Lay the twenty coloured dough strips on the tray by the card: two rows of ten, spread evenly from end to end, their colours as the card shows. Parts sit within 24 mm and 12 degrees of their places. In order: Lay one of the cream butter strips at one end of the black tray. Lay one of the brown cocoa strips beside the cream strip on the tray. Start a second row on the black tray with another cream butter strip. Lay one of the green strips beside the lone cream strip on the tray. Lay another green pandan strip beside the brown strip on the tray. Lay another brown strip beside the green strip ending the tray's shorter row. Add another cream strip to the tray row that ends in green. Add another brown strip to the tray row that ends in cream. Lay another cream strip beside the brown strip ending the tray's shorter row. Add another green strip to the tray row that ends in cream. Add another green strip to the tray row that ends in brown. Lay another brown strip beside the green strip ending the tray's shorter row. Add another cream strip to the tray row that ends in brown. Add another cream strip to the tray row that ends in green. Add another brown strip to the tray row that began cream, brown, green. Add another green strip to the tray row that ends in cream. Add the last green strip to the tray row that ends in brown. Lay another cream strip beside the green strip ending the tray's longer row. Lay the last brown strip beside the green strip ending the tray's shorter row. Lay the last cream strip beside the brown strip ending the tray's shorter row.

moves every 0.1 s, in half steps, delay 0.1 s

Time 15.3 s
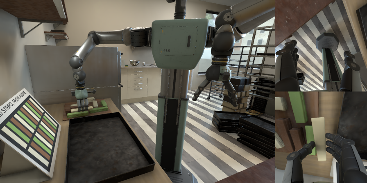C516 R405594480493599513547515413028t500475645i523520647m500520646r477521646e420477530 L580547399501600501403501525126t500576645i523426647m500426647r477426647e644438394

R544518413505510503500
R537528431505508503500
R528538449505506503500
R516534477
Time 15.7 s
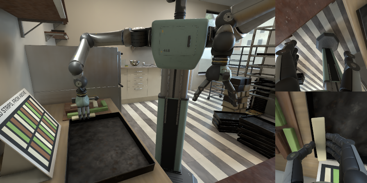C516 R414600462492598518541520411028t500475645i523520647m500520646r477521646e414483509 L580547399501600501403501525126t500576645i523426647m500426647r477426647e644438394

R508524493499502502500
R502512501
hold
R502496501
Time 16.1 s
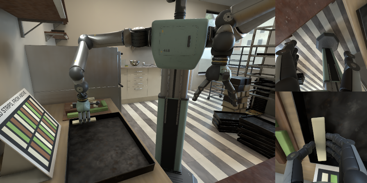C516 R415605460492598519539520410028t500475645i523520647m500520646r477521646e414486502 L580547399501600501403501526126t500576645i523426647m500426647r477426647e644438394

hold
hold
hold
R500512504502502501500
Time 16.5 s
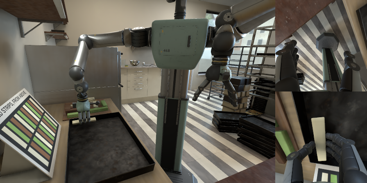C516 R415605460492598519539520410028t500475645i523520647m500520646r477521646e414486502 L580547399501600501403501525126t500576645i523426647m500426647r477426647e644438394

R499524506502504501500
R500520504
R501510503
hold
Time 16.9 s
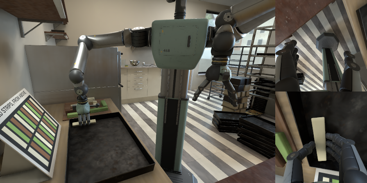C516 R414609460492598520538521410028t500475645i523520647m500520646r477521646e414488500 L580547399501600501403501525126t500576645i523426647m500426647r477426647e644438394

hold
hold
Rt500502500m500499500r500499500
Rt500501500i500499500m500499500r500499500
Rt500499500i500501500m500501500r500501500
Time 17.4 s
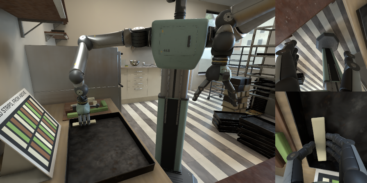C516 R414609460492598520538521410028t500475645i523520647m500521646r477521646e414488500 L580547399501600501403501525126t500576645i523426647m500426647r477426647e644438394

R502496501m500501500r500501500
R503494499t500498500i500502500m500502500r500502500
R504490497i500502500m500502500r500502500
R505480498t500495500i500505500m500505500r500505500
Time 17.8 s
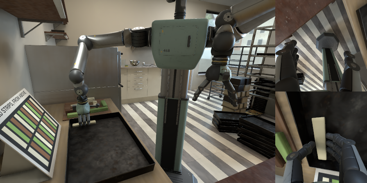C516 R414608460492598520538521410031t500473645i523522647m500522647r477522647e414488500 L580547399501600501403501525126t500576645i523426647m500426647r477426647e644438394

R500466504498500499500i500507500m500507500r500506500
R486448524495498497500t500497500
R470440545493498496500
R455452567490498497500r500502500
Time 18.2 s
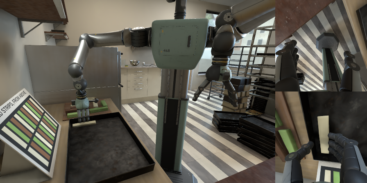C516 R412600463493598517539518410041t500470645i523528647m500528647r477528647e414484507 L580547399501600501403501525126t500576645i523426647m500426647r477426647e644438394

R446470580488496496500
R440484586489496495500e528478590
R438492587489496495500e528484577
R437498589489496495500e528486564
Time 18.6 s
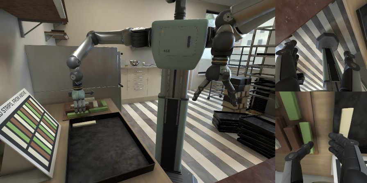C516 R399594480496600509542510410042t500470645i523529647m500529647r477529647e419478528 L580547400501600501403501525126t500576645i523426647m500426647r477426647e645439394

R442502583490496497500e523486548
R446504580492496498500
R457506563493496496500
R472512542495498497500
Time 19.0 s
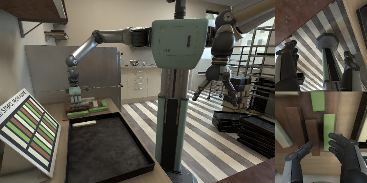C516 R387595497499600502545502411042t500470645i523529647m500529647r477529647e425475539 L580547399501600501403501525126t500576645i523426647m500426647r477426647e645438394

R488512519
R499508506
hold
hold
